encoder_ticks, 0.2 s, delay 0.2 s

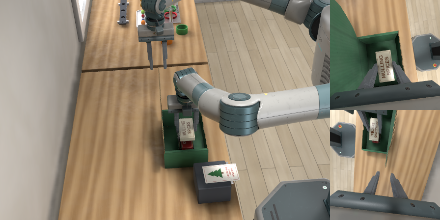R joints 102 32 -93 82 -80 95 -40, 688 -200 237, 0 0 -100, 100 0 0, 40. L joints 99 20 -109 97 -80 62 -16, 600 1 87, 0 -21 -98, -100 0 0, 54. Torso joints 670. Base. Camera 691 1302 1227, -1 -78 -63, -100 5 -5
3214,2408,986,2978,1137,3125,1597,40,3170,2278,809,3156,1133,2751,1860,54,670,0,0,2048

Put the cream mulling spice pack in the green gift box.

3214,2408,987,2979,1137,3125,1598,40,3144,2273,796,3150,1102,2730,1866,69,670,0,0,2048
